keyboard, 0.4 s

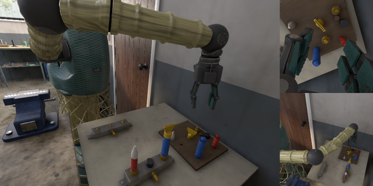R 257 237 459, 9 100 -3, 97 -9 -20, 52. Base. Camera 434, 2 41 91, 100 -5 0

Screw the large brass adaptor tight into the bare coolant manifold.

> d22 f41 s49 i2 q7 j5
